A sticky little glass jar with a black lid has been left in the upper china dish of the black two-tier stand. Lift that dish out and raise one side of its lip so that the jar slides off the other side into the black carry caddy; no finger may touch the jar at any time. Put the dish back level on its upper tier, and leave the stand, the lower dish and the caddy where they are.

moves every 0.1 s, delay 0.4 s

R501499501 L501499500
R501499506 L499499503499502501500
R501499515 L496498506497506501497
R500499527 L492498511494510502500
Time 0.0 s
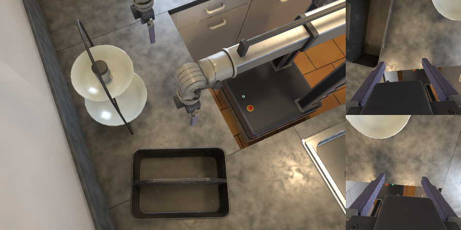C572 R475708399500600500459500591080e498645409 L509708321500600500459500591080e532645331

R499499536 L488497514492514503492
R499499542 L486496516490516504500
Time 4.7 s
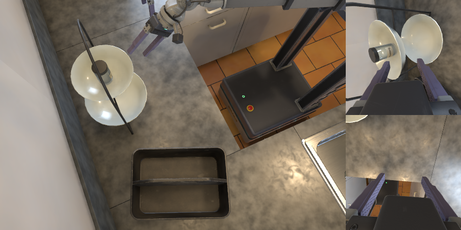C572 R474712426500600500459500591080e498649432 L468693367435569469562572531059e533649388

L483518490506500487500
L486517492506500487486
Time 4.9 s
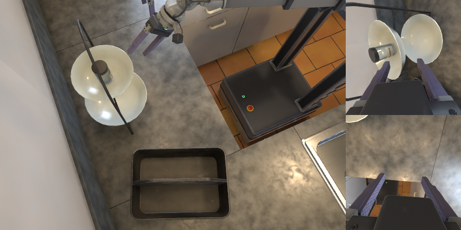C572 R474712426500600500459500591080e498649432 L467694367436570469563571531059e532649388

L491513494506500489500
L496509497504500492500
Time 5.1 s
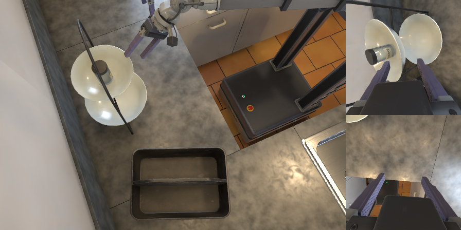C572 R474712426500600500459500591080e498649432 L463697365441576471568565533051e523649384

L500504499503500495500
hold
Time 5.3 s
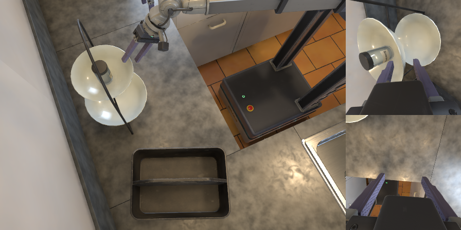C572 R474712426500600500459500591080e498649432 L459701363449582475574557536034e515649380

hold
L501498500500500500467
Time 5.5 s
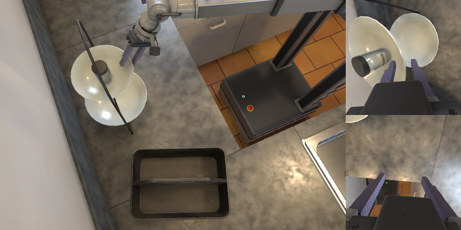C572 R474712426500600500459500591080e498649432 L458704362455586478578550538032e510649378

hold
hold
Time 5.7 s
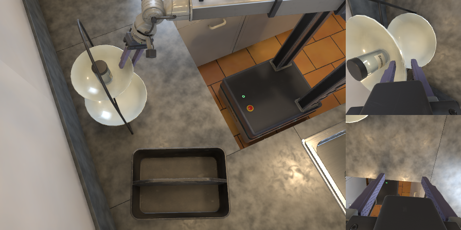C572 R474712426500600500459500591080e498649432 L457705362457588479579548539032e509649378

hold
hold
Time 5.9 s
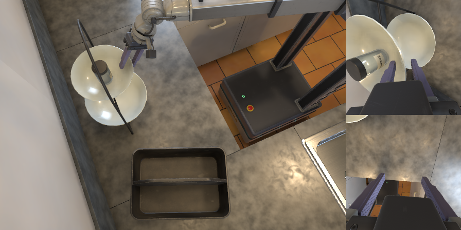C572 R474712426500600500459500591080e498649432 L457705362457588480579547539032e509649377

hold
hold
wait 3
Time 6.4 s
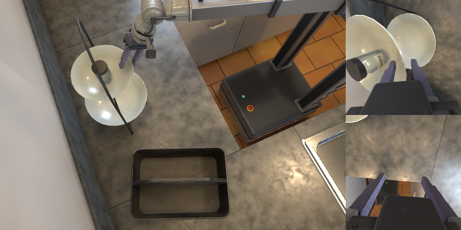C572 R474712426500600500459500591080e498649432 L457705362457588480579548539028e509649377

hold
hold
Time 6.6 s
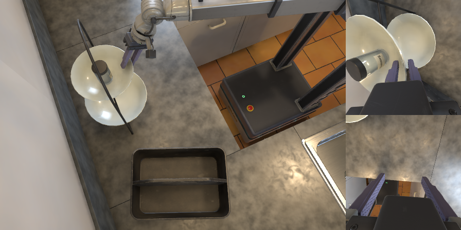C572 R474712426500600500459500591080e498649432 L457705362457588480579548539015e509649377

L502499500500500500500
L501497500499500501500
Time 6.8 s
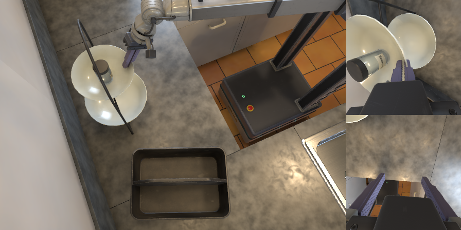C572 R474712426500600500459500591080e498649432 L457705362457588479579548539003e509649377

L501494500498500504500
L499489499496500507500
L499485499495500510500
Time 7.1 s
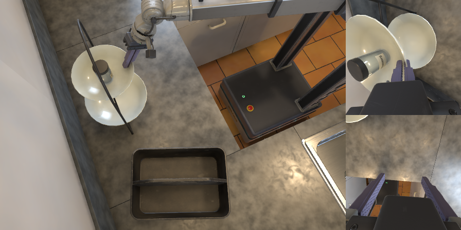C572 R474712426500600500459500591080e498649432 L457705362457588479579548539003e509649377

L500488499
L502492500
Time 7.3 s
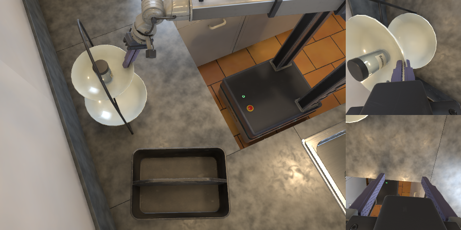C572 R474712426500600500459500591080e498649432 L457704362456587479578549538003e510649378

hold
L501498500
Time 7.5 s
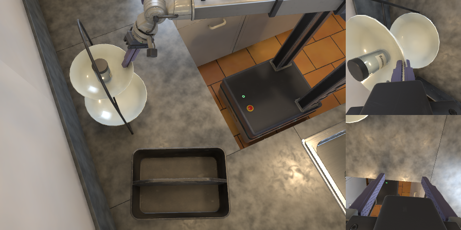C572 R473712425500600500459500591080e498649432 L456703361452584476576554537003e511649378

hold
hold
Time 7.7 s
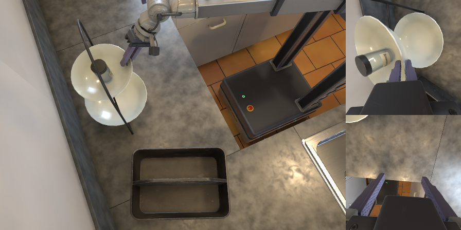C572 R474712426500600500459500591080e498649432 L456701361448582475573558536012e514649380

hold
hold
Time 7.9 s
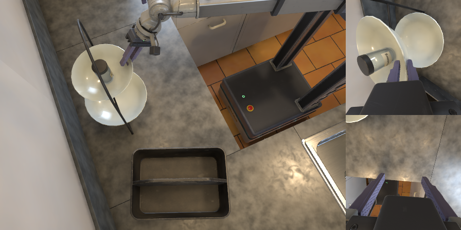C572 R474712426500600500459500591080e498649432 L456701361448582475573558536014e514649380

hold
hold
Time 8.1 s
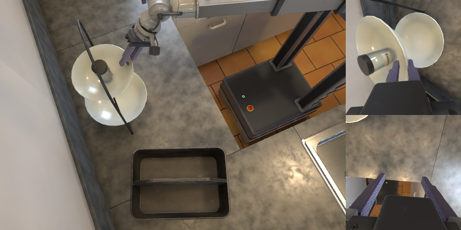C572 R474712426500600500459500591080e498649432 L456701361448582475573558536018e514649380

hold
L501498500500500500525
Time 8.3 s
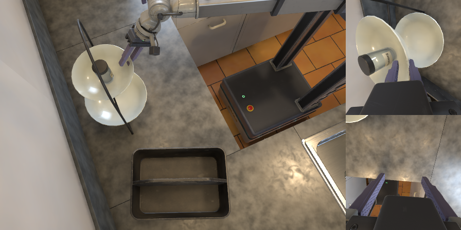C572 R474712426500600500459500591080e498649432 L456701361448582475573558536022e514649380

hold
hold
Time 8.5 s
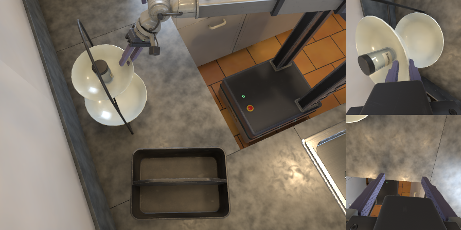C572 R474712426500600500459500591080e498649432 L456701361448582475573558536015e514649380

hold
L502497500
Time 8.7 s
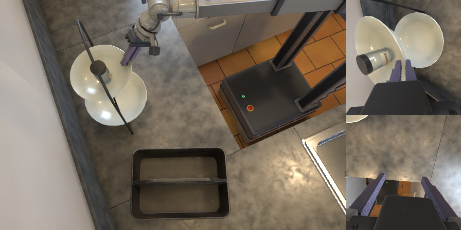C572 R474712426500600500459500591080e498649432 L456701361449582475574557536006e514649380

hold
hold
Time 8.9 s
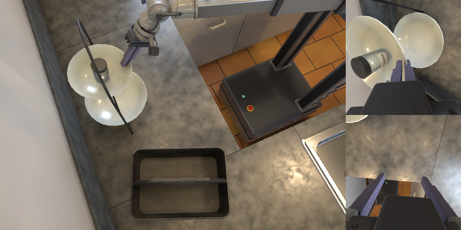C572 R473712425500600500459500591080e498649432 L456701361449582475574557536009e513649380

hold
hold
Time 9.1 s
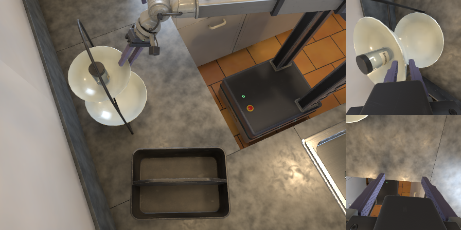C572 R474712426500600500459500591080e498649432 L456701361448582475573558536027e514649380

hold
L499504499502500496500
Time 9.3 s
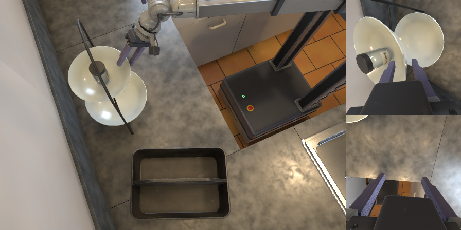C572 R474712426500600500459500591080e498649432 L456701361448582475573558536035e514649380

L497508498504500492497
L496508498504500492500
L499506499503500494500
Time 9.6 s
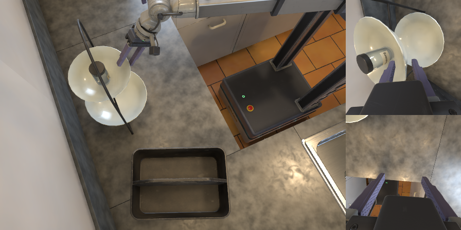C572 R474712426500600500459500591080e498649432 L456701361448582475573558536035e514649380

hold
hold
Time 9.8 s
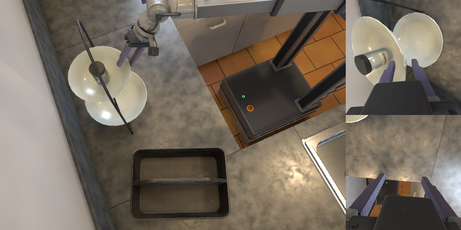C572 R474712426500600500459500591080e498649432 L456702361451584476575555537035e513649379

hold
L501499500500500500467
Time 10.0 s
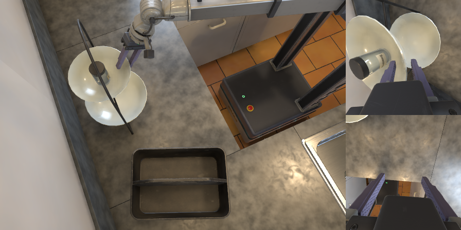C572 R474712426500600500459500591080e498649432 L455704361456587479578549538032e507649377

hold
hold
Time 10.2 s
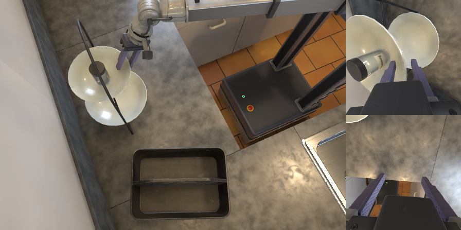C572 R474712426500600500459500591080e498649432 L455705361457588479579548538032e507649377

hold
hold
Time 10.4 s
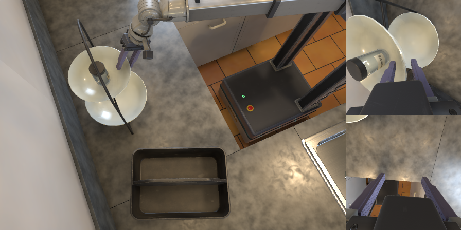C572 R474712426500600500459500591080e498649432 L455705361457588479579548538024e507649377

L502499501
L502498501500500501500
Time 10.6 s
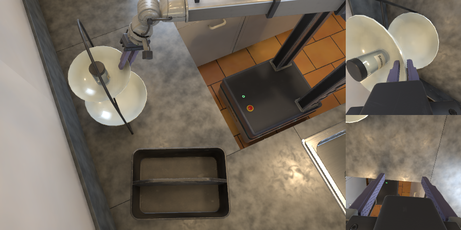C572 R474712426500600500459500591080e498649432 L455705361457588479579548539010e507649377

L501495500499500503500
L500491500497500506500
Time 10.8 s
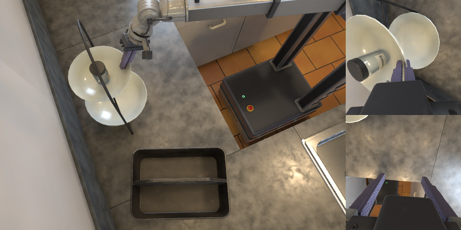C572 R474712426500600500459500591080e498649432 L455705360457588479579548538003e507649377

L498486499496500509500
L500486499496500509500
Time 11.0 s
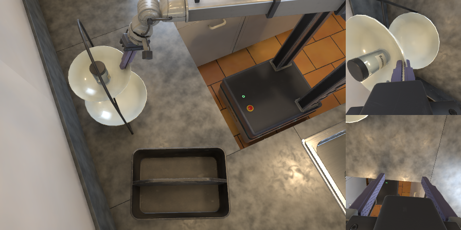C572 R474712426500600500459500591080e498649432 L455705360457588479579548538003e507649377

L501489499
hold
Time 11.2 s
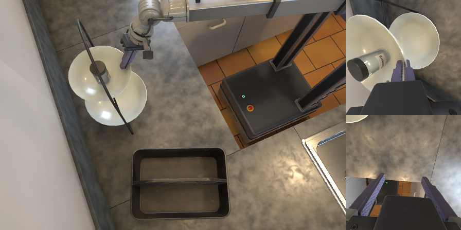C572 R473712425500600500459500591080e498649432 L455704360455587478578550538003e508649377

L501495500
L501495500499500502500
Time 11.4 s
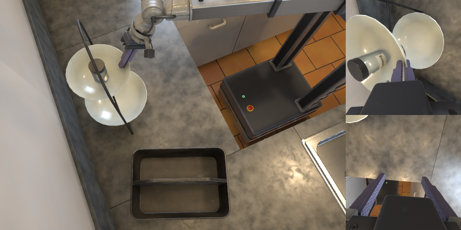C572 R473712426500600500459500591080e498649432 L454702360450583476575555537003e510649378

hold
hold
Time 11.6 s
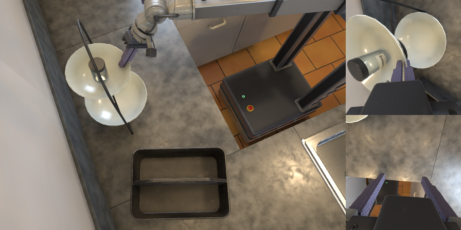C572 R474712426500600500459500591080e498649432 L454701360449582475574557536003e511649378

L502496500499500502500
hold
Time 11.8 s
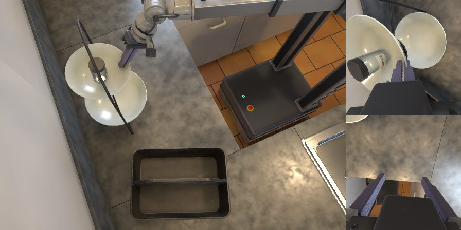C572 R473712425500600500459500591080e498649432 L454701360449582475574557536003e511649378

hold
L502495500
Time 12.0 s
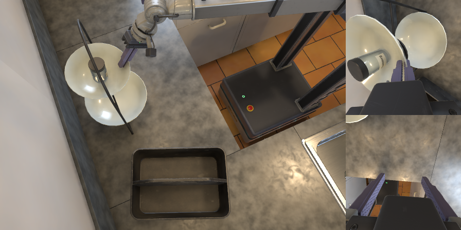C572 R473712425500600500459500591080e498649432 L454701360448582475574557536003e511649379

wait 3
L512497505499497501500
L525498510500493501500
